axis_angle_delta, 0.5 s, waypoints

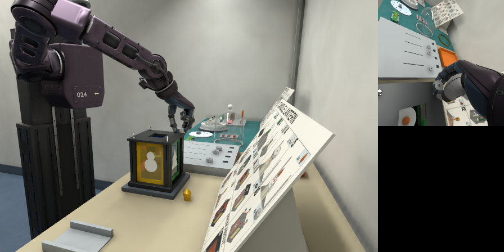R 510 25 135, 1 -2 -100, 42 91 -1, 17, tips 12 24 105, 21 54 105, 5 54 105, -8 34 52, -17 34 47. Base. Camera 900 -563 287, -51 84 -20, 85 52 2

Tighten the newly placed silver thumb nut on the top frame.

position: -0.1 0.1 0.1; rotation: 0.01 0.00 -1.00 25.3; gripper: 0.2; thumb: 0.2 1.5 -0.5; index: -0.1 -0.8 -0.3; middle: 0.0 -0.7 -0.3; ring: 0.0 0.0 -0.3; little: 0.0 0.0 -0.3
